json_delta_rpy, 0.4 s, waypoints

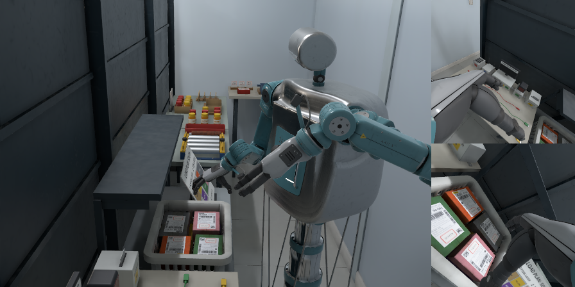R 288 -246 1009, -13 -26 -96, 92 -38 -2, 96, tips 15 -21 118, 21 115 119, 4 115 120. L 424 332 1359, 13 -77 -62, -84 -42 34, 96, tips 15 12 123, 21 -106 124, 4 -106 125. Base. Camera 852 1099 1751, -37 -86 -35, -92 39 2

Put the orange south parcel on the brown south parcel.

{"right": {"position": {"x": -8.3, "y": -1.1, "z": 7.1}, "rotation": {"roll": -0.7, "pitch": 0.8, "yaw": -0.5}, "thumb": {"thumb_x": -0.1, "thumb_y": -0.1, "thumb_z": 0.0}, "index": {"index_x": -0.1, "index_y": -0.2, "index_z": -0.1}, "middle": {"middle_x": 0.0, "middle_y": 0.0, "middle_z": 0.4}}, "left": {"position": {"x": -0.1, "y": 0.0, "z": 0.0}}}
